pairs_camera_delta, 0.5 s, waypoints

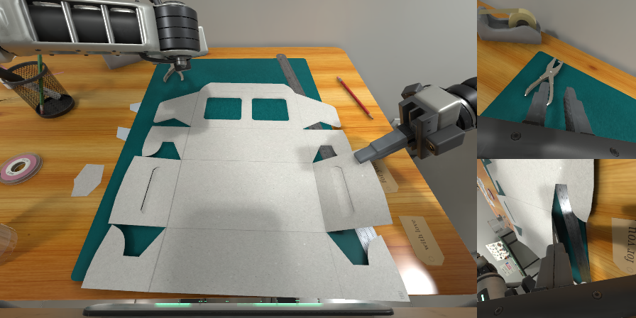R 216 -4 349, -79 50 35, 59 47 66, 0. L -148 -253 487, -28 -33 90, 94 -28 19, 22. Base. Head 0 54. Camera 1090, 0 -58 -81

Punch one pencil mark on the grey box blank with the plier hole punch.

R: position x=+9 y=-3 z=-8 rotation rx=+4.6 ry=-0.5 rz=-0.7 grip=+1 | L: position x=-27 y=+27 z=-25 rotation rx=-36.9 ry=+3.6 rz=-7.4 grip=+12 | base forward=+0 left=+0 turn_left=+0.0
